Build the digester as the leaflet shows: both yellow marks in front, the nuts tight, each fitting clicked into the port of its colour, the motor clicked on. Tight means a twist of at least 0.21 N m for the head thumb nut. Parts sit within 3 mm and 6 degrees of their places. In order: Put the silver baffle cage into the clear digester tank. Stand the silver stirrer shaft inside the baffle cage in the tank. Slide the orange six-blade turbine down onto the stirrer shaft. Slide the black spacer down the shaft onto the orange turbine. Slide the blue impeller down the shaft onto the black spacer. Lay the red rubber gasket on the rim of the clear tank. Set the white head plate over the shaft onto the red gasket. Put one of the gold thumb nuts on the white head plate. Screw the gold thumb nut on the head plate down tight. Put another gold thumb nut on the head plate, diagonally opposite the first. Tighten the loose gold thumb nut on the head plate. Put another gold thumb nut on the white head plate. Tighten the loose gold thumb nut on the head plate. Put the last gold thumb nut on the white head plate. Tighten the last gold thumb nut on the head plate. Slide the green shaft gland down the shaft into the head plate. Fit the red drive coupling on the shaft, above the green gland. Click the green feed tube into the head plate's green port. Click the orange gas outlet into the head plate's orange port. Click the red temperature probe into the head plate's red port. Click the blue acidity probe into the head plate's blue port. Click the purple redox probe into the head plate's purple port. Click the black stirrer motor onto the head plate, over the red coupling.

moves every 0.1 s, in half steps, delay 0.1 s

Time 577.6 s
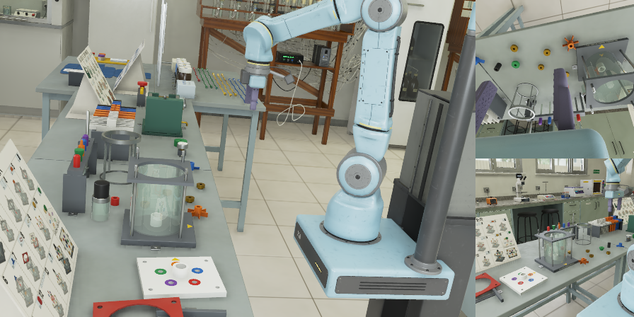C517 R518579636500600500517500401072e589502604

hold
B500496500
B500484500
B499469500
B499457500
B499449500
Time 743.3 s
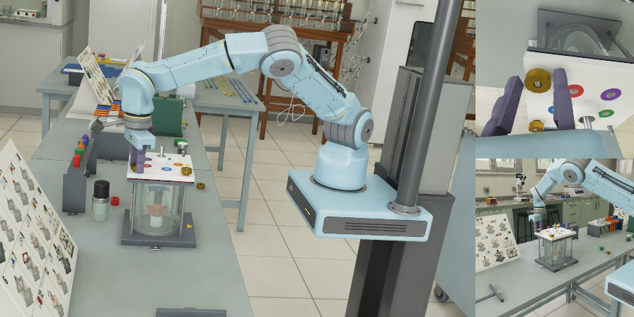C517 R449611573500600499443501582038e527532576

R489498485500386500500
R492498484500386500500
R497498484500388500500
R501500484500388500500e490492520
R504500485500388500500
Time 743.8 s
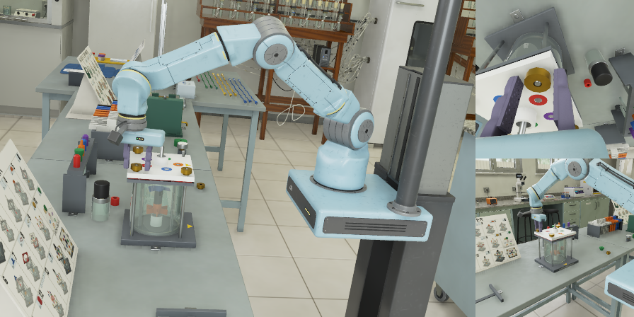C517 R447610569500600499401500488038e521528585

R508500485500388500500
R510500489500388500500
R513502490500388500500
R515500491500388500500
R518498496500388500500
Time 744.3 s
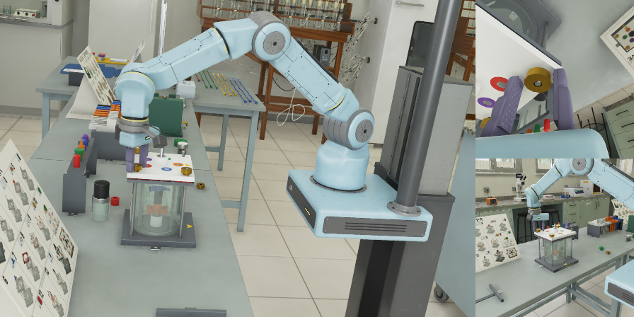C517 R450610565500600499463499407038e519525592

R518500501500388500500
R515500504500388500500
R514500507500388500500
R513500509498388501500
R512500512498388501500
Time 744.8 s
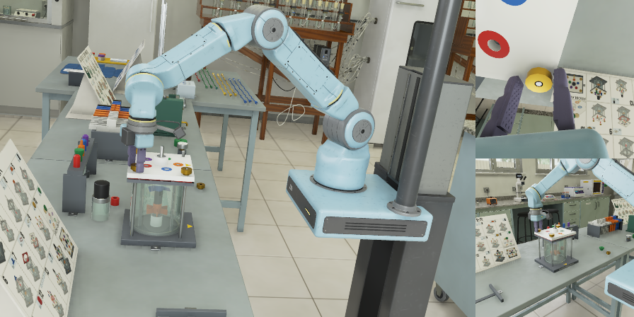C517 R454610566500600499565499424038e517521601

R509500515500388500500
R505500515500388500500
R500500515500390500500
R499500516500392500500
R494500516500394500500
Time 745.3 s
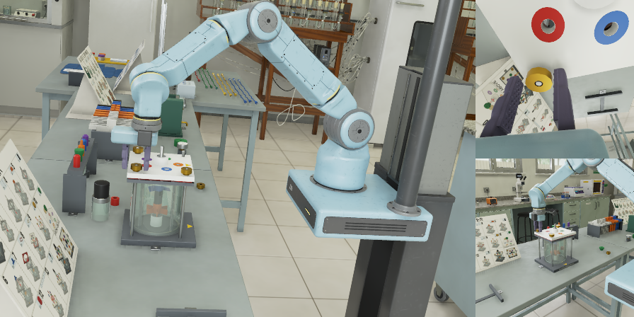C517 R455610570500600499598500520038e514519612

R491500513500394500500
R488500512500394500500
R486500509498396501500
R487500506498406501500
R489502505500422500500
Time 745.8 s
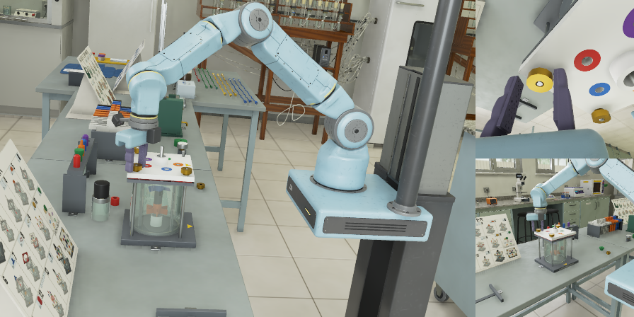C517 R453610573500600499537501593038e509522621

R493500499500444500500
R495500494500470500479
R498502492500486500500
R500502496
hold
